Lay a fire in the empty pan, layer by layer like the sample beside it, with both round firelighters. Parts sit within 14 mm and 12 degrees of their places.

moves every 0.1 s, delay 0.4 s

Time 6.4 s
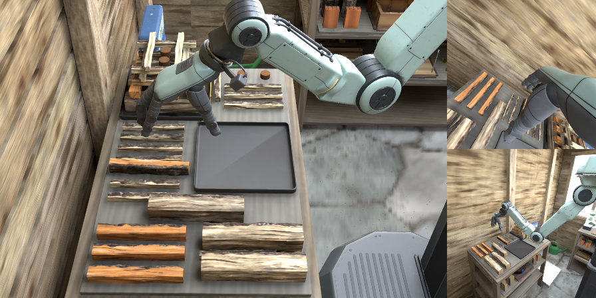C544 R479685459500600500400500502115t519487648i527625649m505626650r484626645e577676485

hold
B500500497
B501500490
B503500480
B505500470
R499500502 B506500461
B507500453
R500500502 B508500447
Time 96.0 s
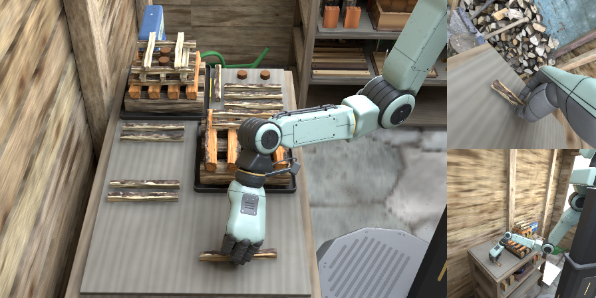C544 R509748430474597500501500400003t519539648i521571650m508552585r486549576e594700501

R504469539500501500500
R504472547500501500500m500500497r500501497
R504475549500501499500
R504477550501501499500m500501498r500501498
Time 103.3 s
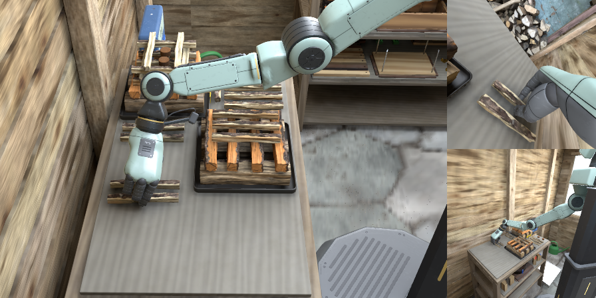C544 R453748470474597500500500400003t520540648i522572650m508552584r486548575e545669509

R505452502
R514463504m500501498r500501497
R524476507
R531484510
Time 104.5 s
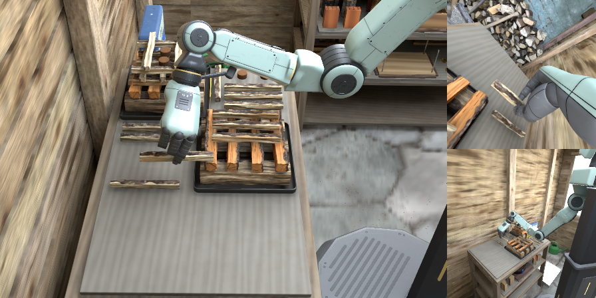C544 R477720478473596501499500400004t519539648i521571650m508554576r486551568e569690514

R545508514
R533512511500500499500
R519511507
R508506502
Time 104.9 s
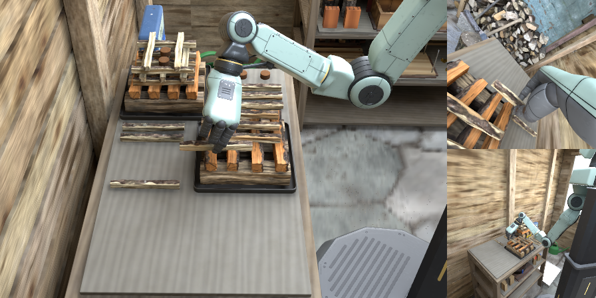C544 R499719486473596500499500400004t519539648i521571650m508554576r486551568e587700517

hold
hold
R499501500
R500505500
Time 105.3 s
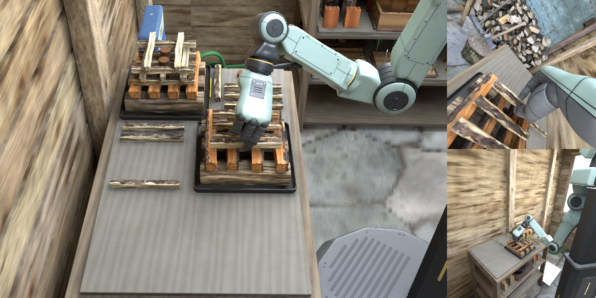C544 R514723491473596500498500400004t519539648i521571650m508554576r486551568e602704519

R500510500
R500510500
R500507500t501508498i501492498r500501500
R500503500t500503499i500497499
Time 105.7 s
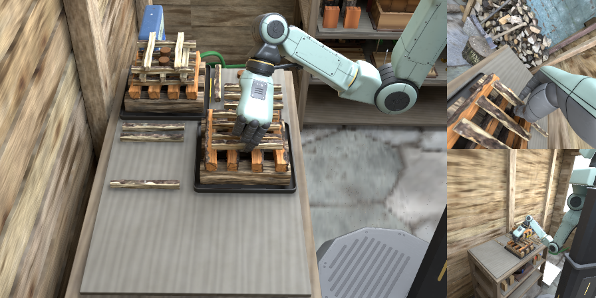C544 R514723491474597500499500400004t519539648i521571650m508554576r486551568e602704519

R500501500t500499500i500501500r500499500
Rr500499500
Rt500499500i500501500
Rt500499500i500501500
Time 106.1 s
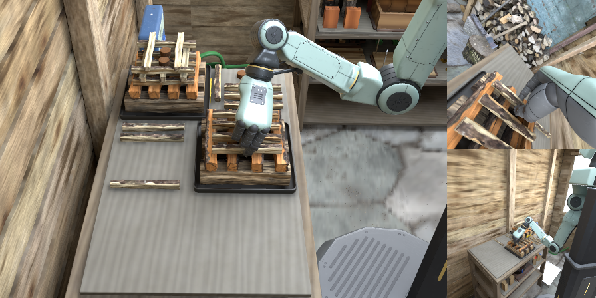C544 R514727491474597500499500400004t519539648i521571650m508554576r486551567e604704519

Rt500497500i499503500
Rt500497500
R499498500m500500502r500500502
R497486499i500502500m500499506r500499506
R491475498i500502500m500499505r500499506
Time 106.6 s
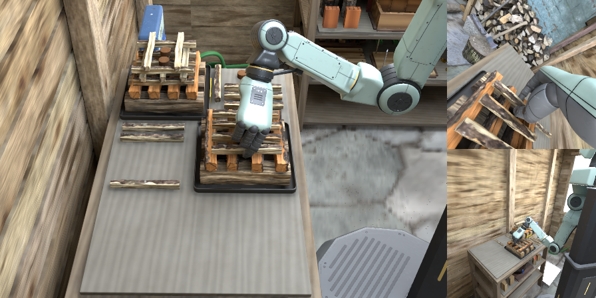C544 R514727491474597500499500400007t519537648i521574650m508554576r486550568e604704519

R473479496t501498500i500503500m500499508r500499507
R456490494t500498500r500499506
R447500493500499499500m500500506r500499505
R446506493
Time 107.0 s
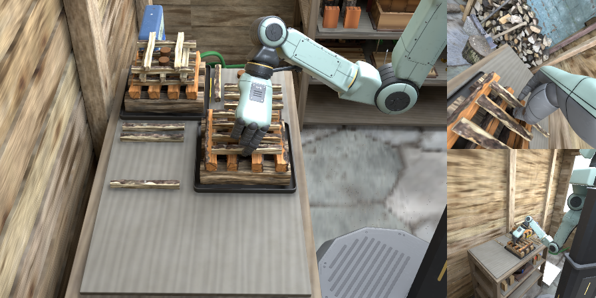C544 R513723491474596500498500400011t519535648i521577650m508553580r486550571e602704519

R447510493m499500503
R449513493r500500501
R453515493
R456516494
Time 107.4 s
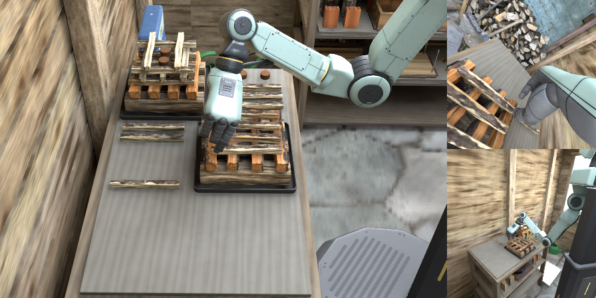C544 R494720488475597500499500400014t519533648i521580650m508552587r486548579e585699518

R461517495m500501500
R467517496500500502500
R471517496
R475519497
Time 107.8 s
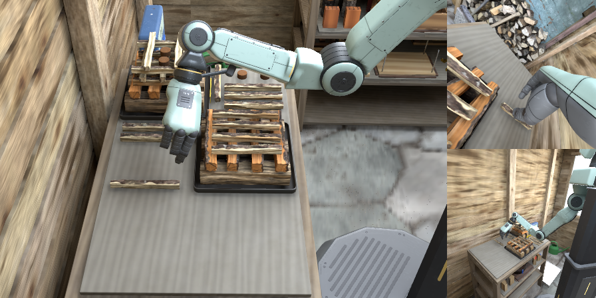C544 R473726485476597500500500400014t519533648i521580650m508552589r486548580e567689517

R479523497
R486521498500499501500
R494511499
hold
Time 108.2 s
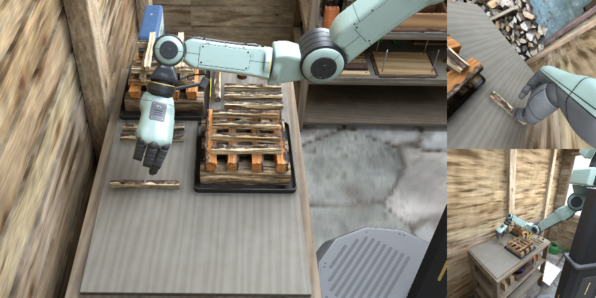C544 R458733482475597500500500400014t519533648i521580650m508553589r486548580e555679516

hold
hold
R500511500500501500500
R500520499
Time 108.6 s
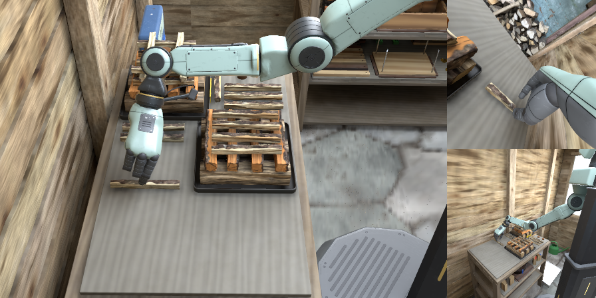C544 R453740482475597500501500400014t519533648i521580650m508553589r486548580e547672515

R500519499
R500512500t500501500i500498500
R500507501t500504500i500495500
Ri500495500
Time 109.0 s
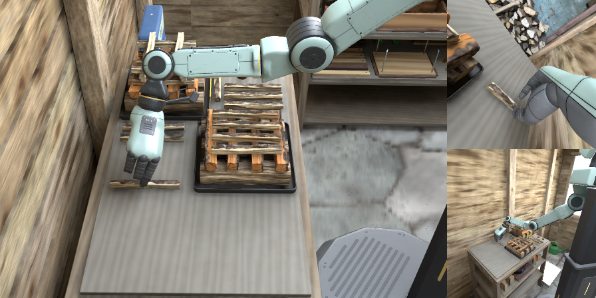C544 R453743482474597500500500400014t519533648i521580650m508553589r486548580e548672515

R500501500t500504500i500494500
Rt500504500i500494500
R500500500i501494500
Rt500504500i501493500
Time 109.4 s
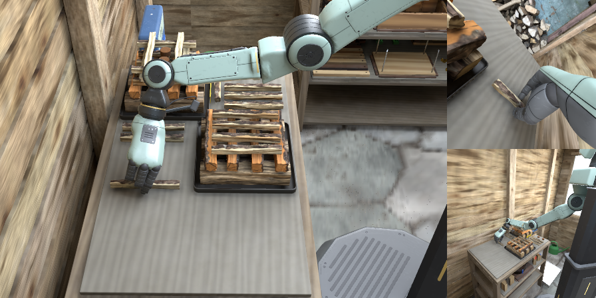C544 R453748481474597500500500400011t519535648i521577650m508553589r486548580e546670515

Rt500502499i501495498
Rt500507498i501492497m500500497r500501497
Rt501511496i502489495m500500496r500500496
hold
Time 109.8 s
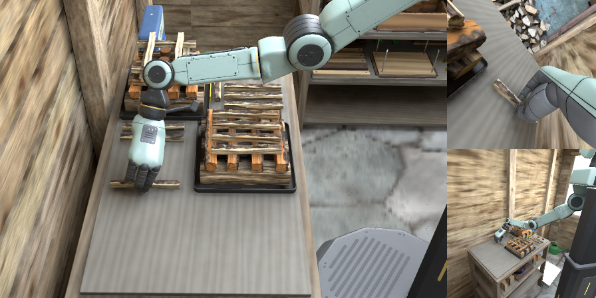C544 R453748481474597500500500400005t519538649i521572651m508553589r486548580e546670515

R500498500t502512497i502489497m500500496r500500497
R500487500500502500500t501510498i501491498m500500496r500500497
R501475500500504500500t501506499i500494499r500500497
R503471500500508500500t501504499i500495498m500500496r500501497
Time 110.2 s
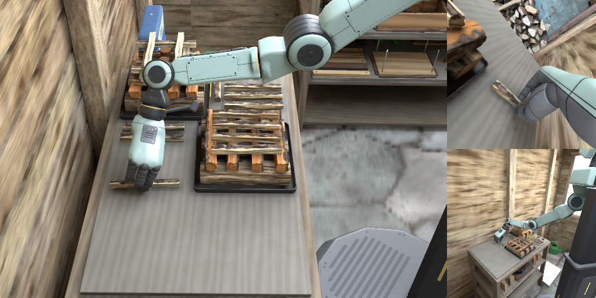C544 R453748481474597500500500400004t519538648i521570650m508553586r486549577e546670515

R505471500500512500500t501506499i501493498r500501497
R507472501500513500500t501508498i501492497m500500496r500501497
R511473503500514500500t501510497i501491497m500500497r500501497
R515473504500516500500t502511497i502490497m500501497
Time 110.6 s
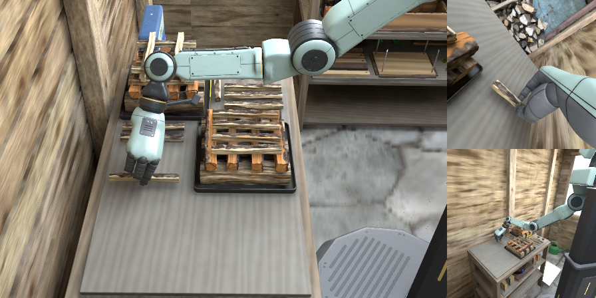C544 R453741482474597501495500400004t519539648i521571651m508553582r487548573e549674515

R520475506500517500500t502512497i502489497r500501498
R523476507500517500500t502511497m500501498r500501499
R527479508500517499500r500501499
R529482509500517499500
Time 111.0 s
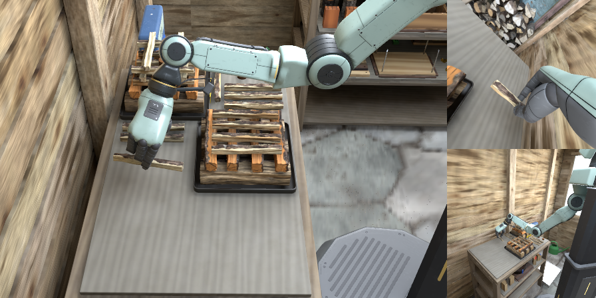C544 R457729483475596507475500403004t519539648i521571650m508553578r486550569e558682514

R531486510500518499500
R532488510500518499500
R533491510500518500500
R534493511501518500500
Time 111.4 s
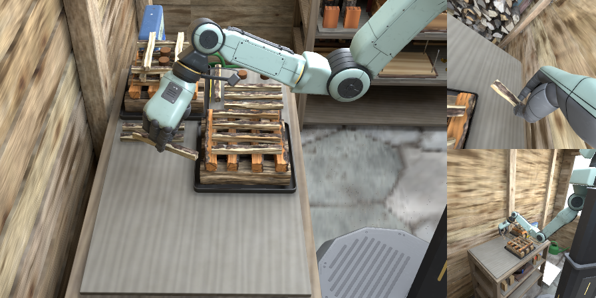C544 R468718486477596513450500413004t520539648i522571651m508554576r486551568e570691514

R534495511501518499500
R534497511500518499500
R534499511500517499500
R534500511501517499500
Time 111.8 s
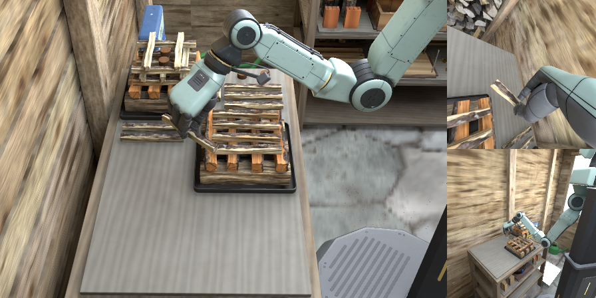C544 R482713491481597518429499430004t520539648i522571651m508554576r486551568e584698514

R534501511501518499500
R534503511501518499500
R534504511501518499500
R534505511500518499500
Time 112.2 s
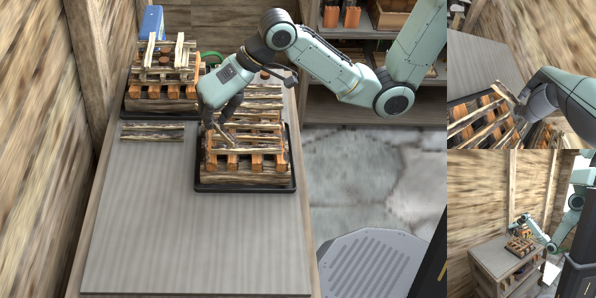C544 R498712496487597522413499451004t520539648i522571651m508554576r486551568e598703514

R534508511500518499500
R532510511501517499500
R527513509501516499500
R521514507501513499500
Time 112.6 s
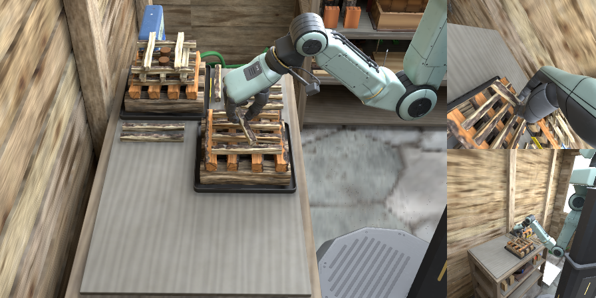C544 R513712502493597525403499477004t520539648i522571651m508554576r486551568e612706515

R511509504501508499500
R503503501
R500501500500500500500t502509498i501490497
Rt502505499i500494498
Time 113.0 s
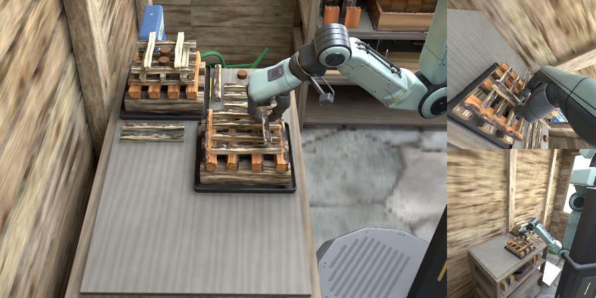C544 R526717506500597526400499502004t520539648i522571651m508554576r486551568e624706518

Rt502504499i500495498m500499502r500500501
R500501500m500499503r500499502
R499506500500499499500
R499511500500498499500r500499502
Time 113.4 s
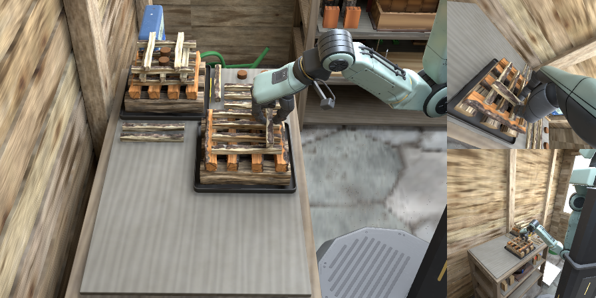C544 R528719507501597526400499506005t520539648i521571650m508554576r486551568e627706519

R499510500
R500506500t500504499i500496499m500500501
R500503500t500501500i500499500
Rt500499500i500501500m500500499r500500499
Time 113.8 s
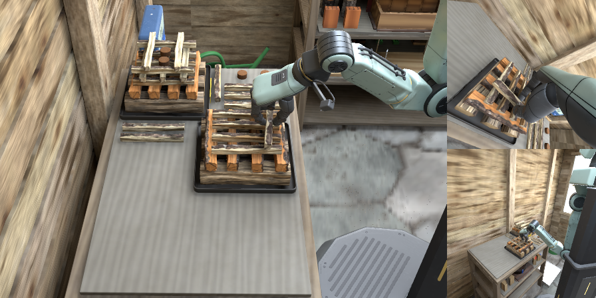C544 R528720507502597526400500505005t521538649i521571650m508553578r486550569e628706519

R500501500m500500499
Rt500499500i500501500
Rt500499500i500501500
Rt500497500i499503500
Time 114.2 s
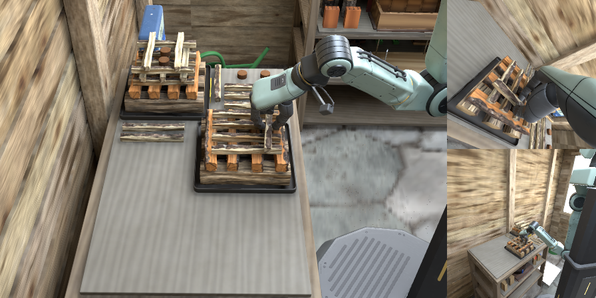C544 R528723507501597526400500504006t521538649i521572650m508553579r486550570e629706519

Rt500497500
Rt500498500i499504500m500500502r500500502
Rt499500500m500498505r500499506
R499489501m500498505r500499507
R499475503499500501500m500498505r500499506
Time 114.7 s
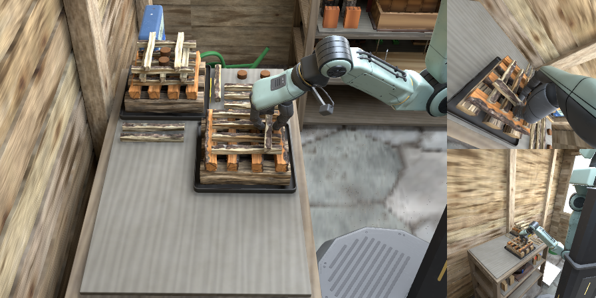C544 R528723507501597526400500504008t520536649i521574650m508553578r486550569e629706519

R495473516498500501500t500499500i500501500m500499504r500499504
R489482532497499500500m500500503r500499503
R485490541496499501500m500500503
R485498543496500501500m500501502
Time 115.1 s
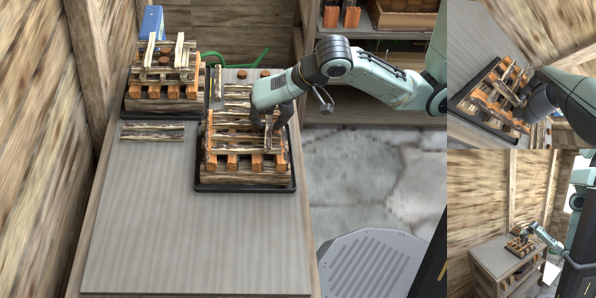C544 R527721507501597526400500504011t520534649i520577650m508552582r487549575e628706519

R485504543497500501500m500501502
R485509544497499502500m500501502
R484512546497499502500m500501502
R483514549497500502500
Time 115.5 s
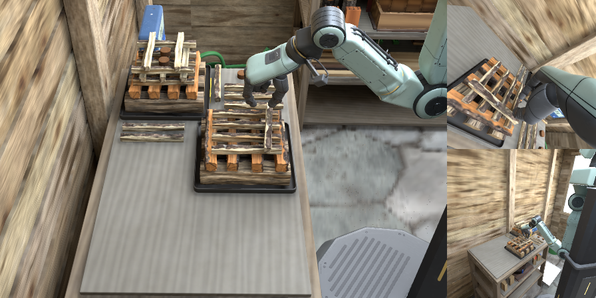C544 R523713518500598521400499503012t520533649i521579650m508551586r487548579e623706518

R483516549496500502500
R483517549496499502500
R483519548497499501500
R483520548497499502500
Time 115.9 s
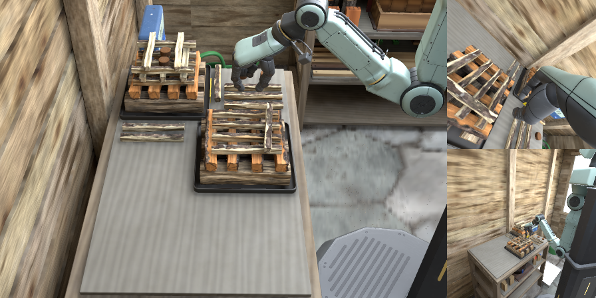C544 R516716538498599515400498502013t520533649i521579650m508552589r487548579e618706519

R484521547496499502500
R484523546496500502500
R484525544497500501500
R487525535497499501500
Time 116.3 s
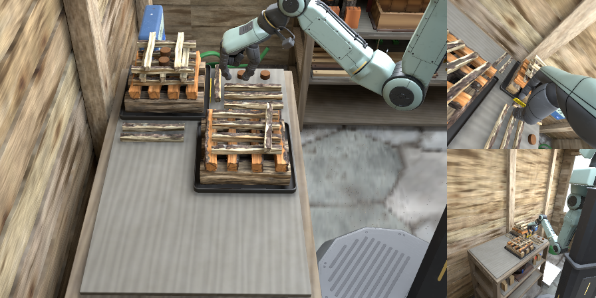C544 R508724559496600509400496501013t520533649i521579650m508552589r487548579e610705525

R491522524498499501500
R495513512
R499504503
R500500499
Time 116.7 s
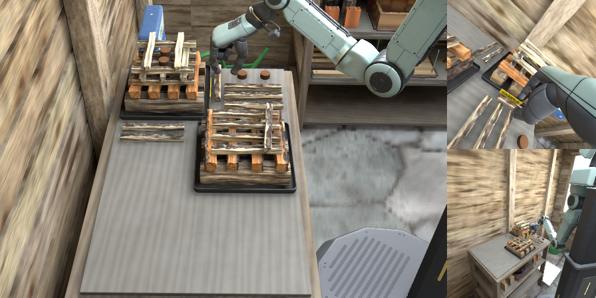C544 R501734579494600502400494500013t520533649i521579650m508552589r487548579e601702534

hold
hold
hold
R504499499500508500500t500501500i500499500
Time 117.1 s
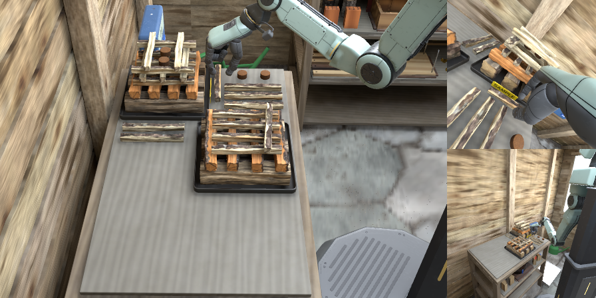C544 R498740586494600500400494500013t520533649i521579650m508552589r487548579e598701539

R508498497500516500500
R511497496500519500500
R510497497500519499500
R510498498500518499500
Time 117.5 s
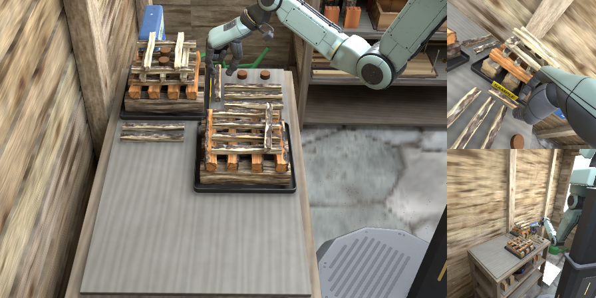C544 R498740586493600500400493500013t520533649i521579650m508552589r487548579e598701538

R510498497500518499500
R510498497500518499500
R510498497499518499500
R510498497499519499500
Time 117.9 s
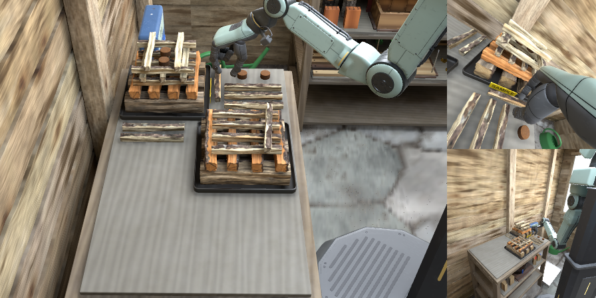C544 R502739585494600501404494526011t520534649i521578650m508552589r487548579e604703532

R510498497500519499500
R510499497500518499500
R510499497500518499500
R510499497499518499500
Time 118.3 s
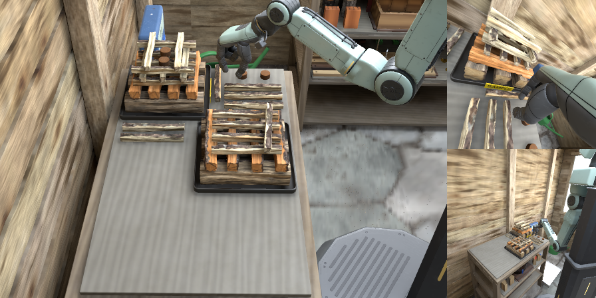C544 R507738584496600502414495552011t520534649i521578650m508552589r487548579e608705528

R510499498499519499500
R510499498499519499500
R509500497499518499500
R510501497499518499500
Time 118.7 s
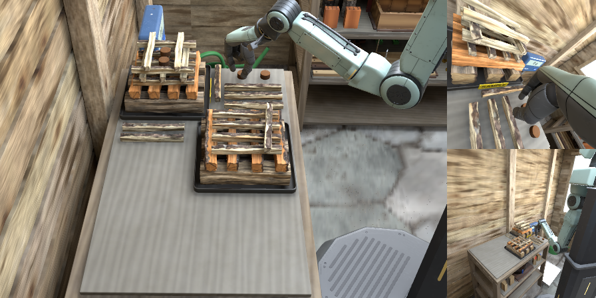C544 R511737583497600502433496574011t520534649i521578650m508552589r487548579e610705525

R510502497499518499500
R510503498500518499500
R509504498500518499500
R507506499499519499500
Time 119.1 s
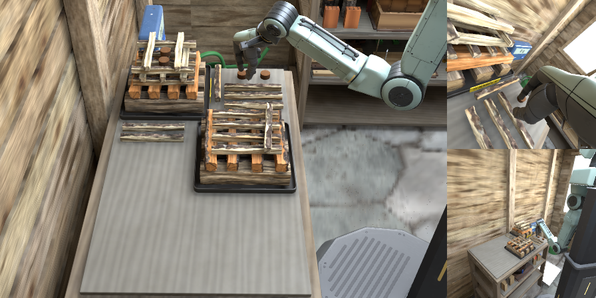C544 R516737582499600501456498590011t520534649i521578650m508552589r487548579e610705524

R504508499499517499500
R502505500499510500500
hold
hold
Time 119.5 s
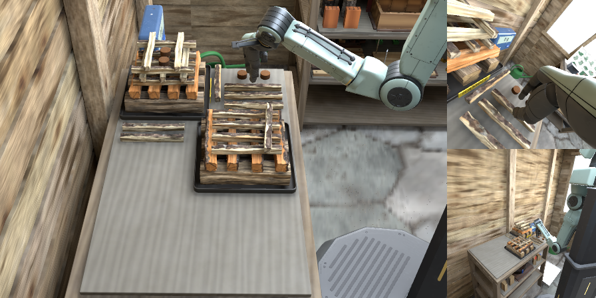C544 R520738580499600501483499599011t520534649i521578650m508552589r487548579e608705523

R500500500500500499500
hold
hold
R500510501
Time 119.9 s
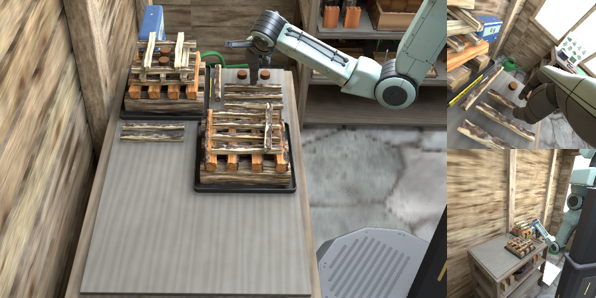C544 R522740580499600500499500600011t520534649i521578650m508552589r487548579e606705524

R501520503
R501519502
R500513501t499501500i500497500
R500507500t500505500i501494500
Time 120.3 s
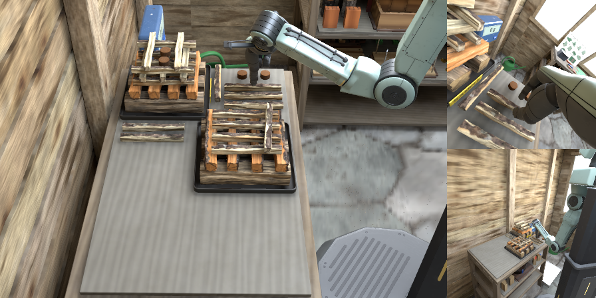C544 R522740580500600500500500600011t520534649i521578650m508552589r487548579e605704524

R500504500i501494500
R500501500t500505500i501494500
Rt499500500
Rt500504499i500495498m500500499
